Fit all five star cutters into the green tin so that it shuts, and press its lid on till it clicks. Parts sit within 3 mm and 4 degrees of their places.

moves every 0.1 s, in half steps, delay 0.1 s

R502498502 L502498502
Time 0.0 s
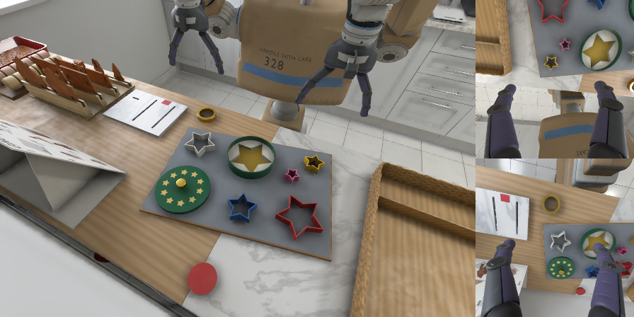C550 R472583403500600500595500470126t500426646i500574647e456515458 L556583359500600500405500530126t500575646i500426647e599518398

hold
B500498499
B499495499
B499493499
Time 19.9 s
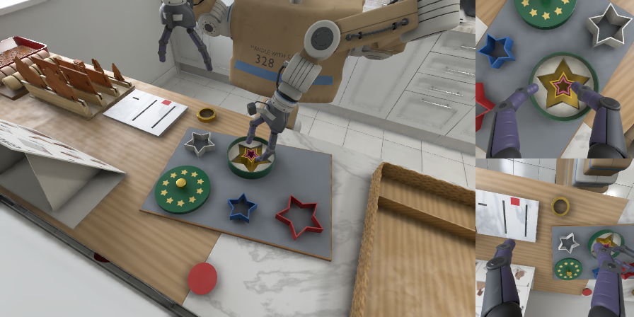C550 R464583408500600500595500468126t500426646i500574647e448515462 L514622360461591486465500594053t500535646i500465646e593540377

L485506405494468511500
L484508403492468512500
L485508407490470512500
L485506415490470510500
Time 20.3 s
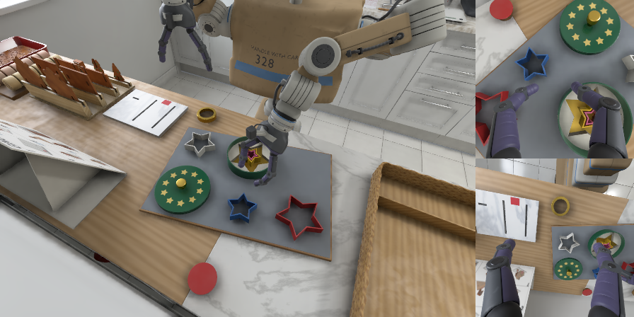C550 R464583408500600500595500468126t500426646i500574647e448515462 L509622337459587472442499582053t500535646i500465646e590545375

L489504435491476508500
L493502458493486506500
L500500480495492503500
L501498496
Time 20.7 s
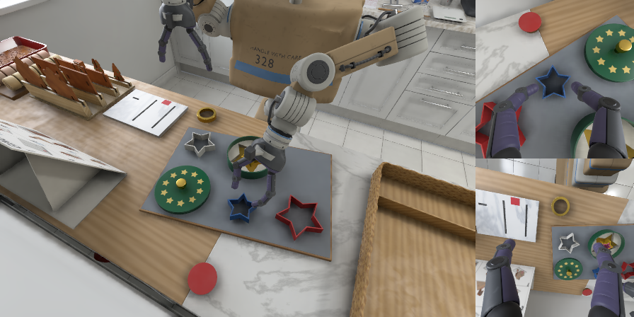C550 R464583408500600500595500468126t500426646i500574647e448515463 L506624324460583462431500572053t500535646i500465646e584551375

L502498502
hold
hold
hold
hold
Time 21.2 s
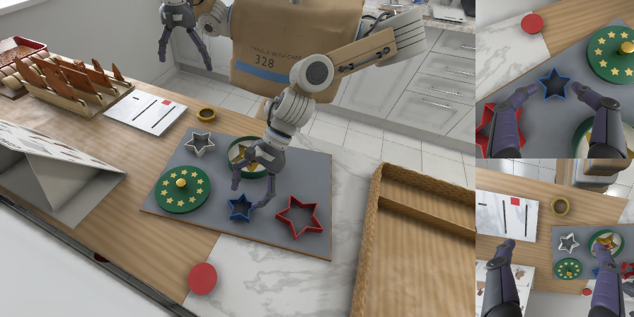C550 R464583408500600500595500468126t500426646i500574647e448515463 L506624323460583461430500572053t500535646i500465646e584551374

L504498501
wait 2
L503496504
hold
L503508504
L503528504
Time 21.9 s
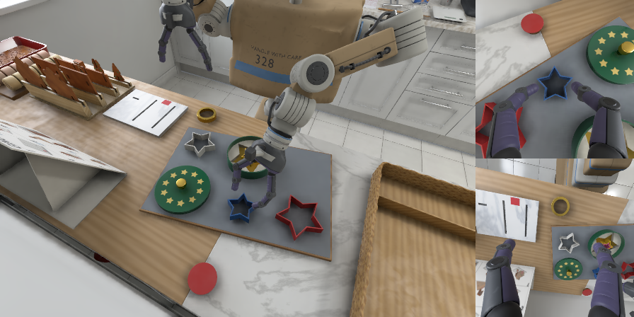C550 R464583408500600500595500468126t500426646i500574647e448515463 L507624323460583461430500572053t500535646i500465646e584551374

L503538504
L502536502
L502526502
hold
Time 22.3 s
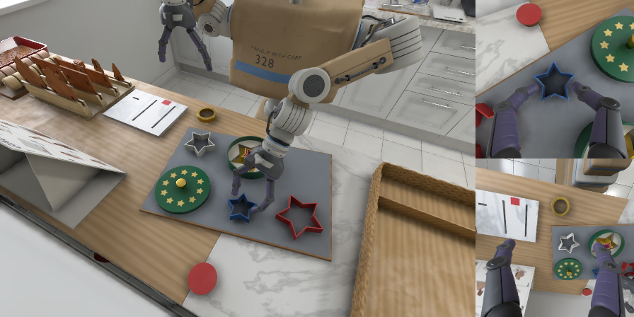C550 R464583408500600500595500468126t500426646i500574647e448515463 L507630324460583461430500572053t500535646i500465646e583555373

L503500504
hold
hold
Lt500495500i500505500
hold
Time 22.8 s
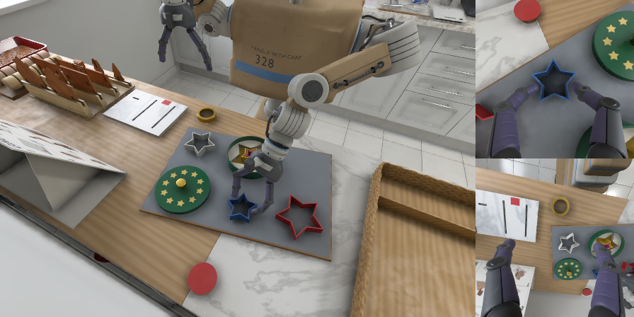C550 R464583408500600500595500468126t500426646i500574647e448515463 L507633324460583461430500572053t500535646i500465646e583556373

Lt500495500i500505500
Lt500495500i500505500
Lt500495500i500505500
Lt500498500i500503500
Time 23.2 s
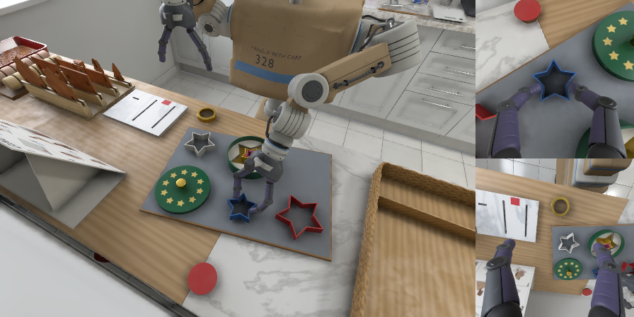C550 R464583408500600500595500468126t500426646i500574647e448515463 L507633324460583461430500572042t500529646i500470647e583556373

Lt500494498i500510497
Lt500489497i500518495
L502486502t500487496i500520494
L502466502t500486496i500520494
L506444509500504500500
L509430525500508500500
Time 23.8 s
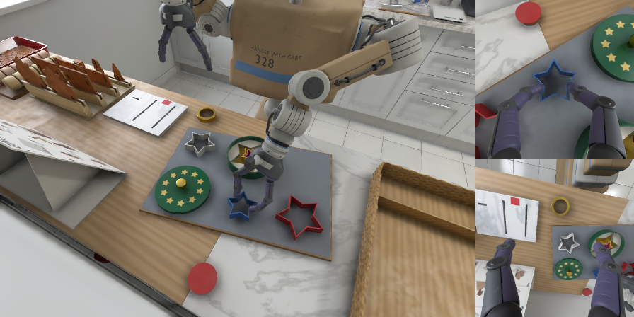C550 R464583408500600500595500468126t500426646i500574647e448515463 L507631324460583461430500572039t500528646i500472646e584554373

L512440551500516500500
L519472580500524500500
L523496599502532500500
L526506605502534500500
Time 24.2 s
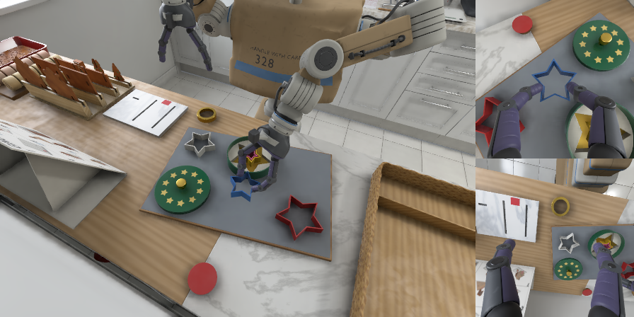C550 R464583408500600500595500468126t500426646i500574647e448515463 L509619334455582465439501579039t500528646i500472646e591545374

L523506603500534500500
L521506604502534500500
L520506588502528500500
L515502562502520500500e515492501
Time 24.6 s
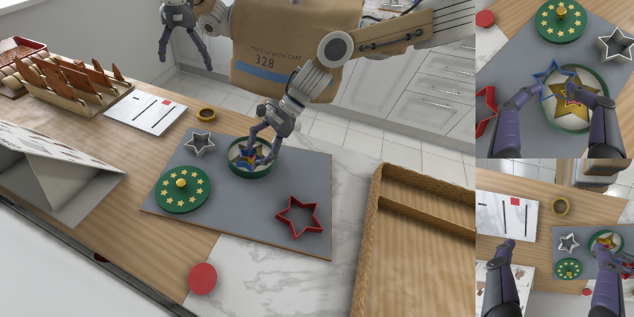C550 R464583408500600500595500468126t500426646i500574647e448515462 L514621356448582477461501592039t500528646i500472646e601542374

L508502539502514500500
L503500516
hold
hold
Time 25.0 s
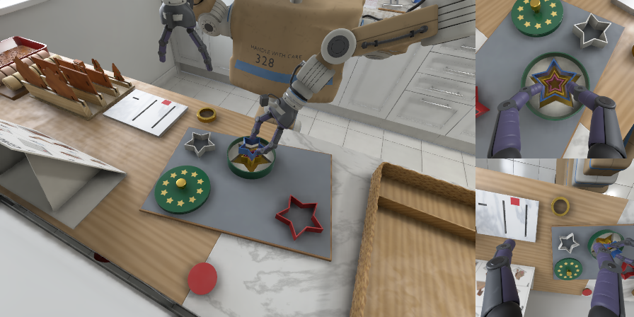C550 R464583408500600500595500468126t500426646i500574647e448515462 L516622365446582483470500595039t500528646i500472646e604540374

hold
L500512502502500498500
L500528500503500495500
L500536500
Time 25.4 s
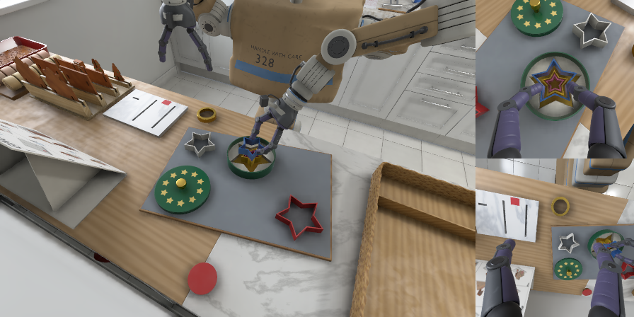C550 R464583408500600500595500468126t500426646i500574647e448515462 L516622365446583483470500596039t500528646i500472646e603541373

L500536502
L502528502
L502520502
hold
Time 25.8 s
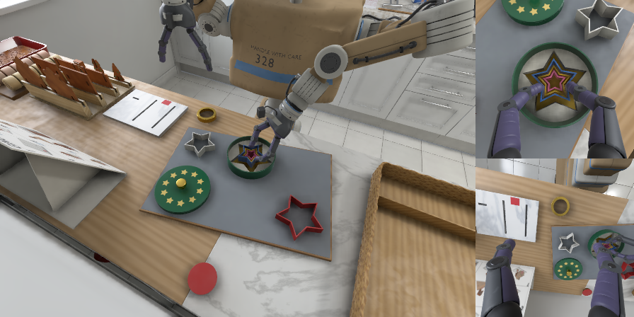C550 R464583408500600500595500468126t500426646i500574647e448515462 L515630365448584485470499596039t500528646i500472646e601546371

hold
hold
R502498502500478500500t500512500i500488500 Lt500493498i500510498
R502498502500452500500 Lt500500501i500501500
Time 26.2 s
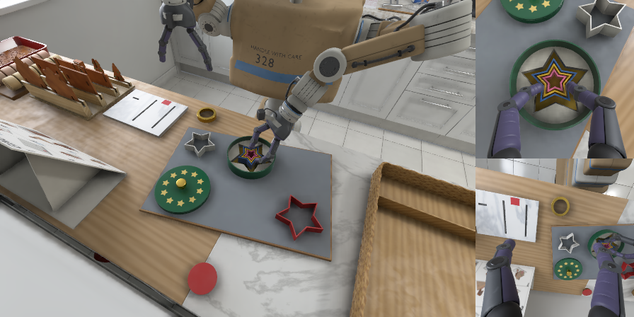C550 R464583408500600500595500468126t500426646i500574647e448515462 L515632365448584484470499596039t500528646i500472646e600546371

R502498502500430500500t500510499i500490499 L502496502t500502500i500498500
R502498502500412500500t500507499i500490499 L502494502t500504500i500496500
R502496502500400500500t500506500i500489500 L500476502t500510499i500490500
R503496504498394500500t500506500i500488500 L502456500500498500500t500516500i500484500
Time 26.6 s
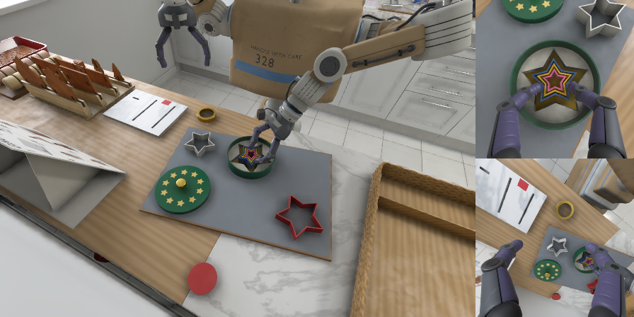C550 R464583408500600501598500517102t500440646i500559647e449514463 L515632365448584485470499596044t500531646i500470646e601546371

R503498504498392500500t500506500i500488500e502502498 L512444487500490500500t500512500i500487500
R501498504500392500500t500507500i500489500 L521446473500482498500i500493500
R500498502500390500500t500508500i500495500e500502492 L528466457502474498500
R502496502500392500500t500508500i500496500 L534490446502468498500
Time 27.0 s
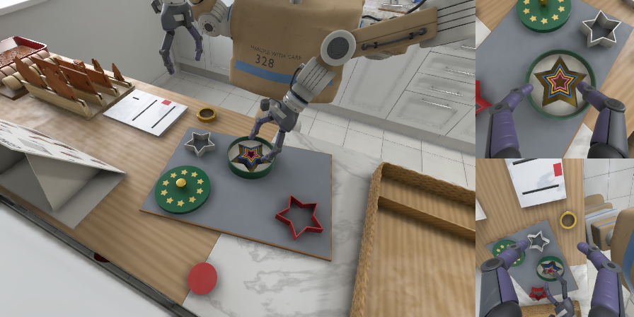C550 R464583408500600501555499583079t500448646i500544647e450513464 L517621362449584481464499593073t500545646i500456646e604540374

R502498502500392500500t500508500e498502492 L539502441502466498500
R502498502498392500500t500499500i500493499 L539504443500466498500
R502498502498394500500t500511499i500475496 L537504443499464496500
R503496504500400500500t500505500i500494500e501502494 L537502441501464496500
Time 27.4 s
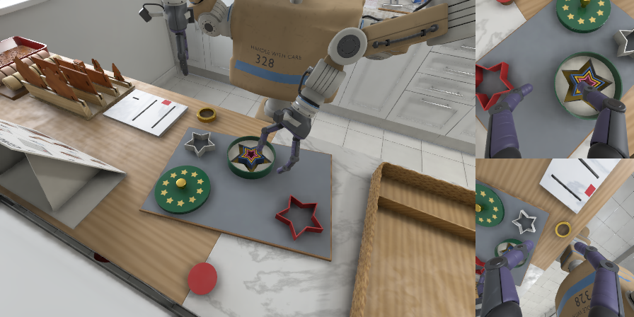C550 R464583408500600500478500597066t500456646i500539646e450514464 L525621349457585471442499582074t500546646i500455647e606540374

R501496504500412500500t500502500i500508501 L539502441502464498500
R502502498498428500500i500514502 L539504441502464498500
R507514486493450506500e489510484 L537502443502464498500e485504499
R511526475486468511500e481516475 L537502443502464498500
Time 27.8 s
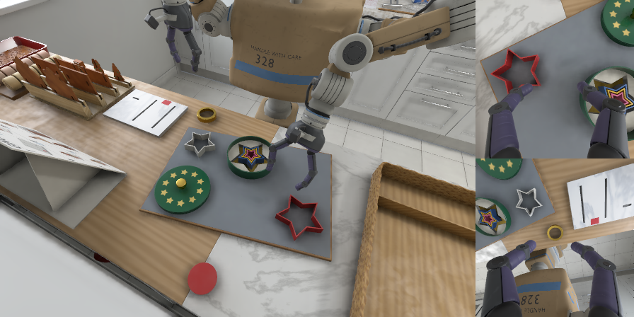C550 R464583408500600500426500567057t500461646i500535646e450513464 L532622337466586463424499565074t500546646i500455647e606541373

R514534467482472512500e474522473 L533502444500466498500
R515538464479472508500e474522475 L533502450500470498500
R515538464477472509500e478520480 L525500462500476498500
R515536466477472507500e475524477 L518498476500484500500
